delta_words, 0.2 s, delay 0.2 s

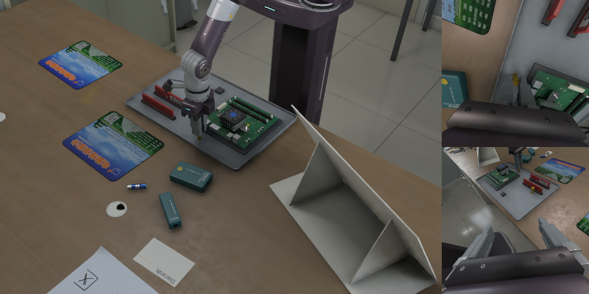R -138 845 1553, 21 59 -78, -96 -2 -28, 94. L -63 959 1071, 0 100 0, 51 0 86, 15. Base. Camera 1002, 0 69 72, 100 0 0

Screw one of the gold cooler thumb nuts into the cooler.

R right 0 tipaway 0 L up 22 tipaway 0 close 7 B500500500
